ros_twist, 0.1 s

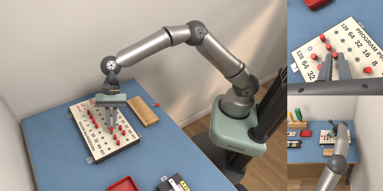R 540 437 886, -23 61 -76, 93 36 0, 10. Base. Camera 299 847 1499, 20 -69 -70, -95 -31 3

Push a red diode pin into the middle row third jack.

twist: {linear: {x: 0.001, y: -0.004, z: -0.045}, angular: {x: 0.00, y: 0.00, z: 0.00}}
gripper: {position: 0.000}
cmd_vel: {linear: {x: 0.000, y: 0.000}, angular: {z: 0.00}}
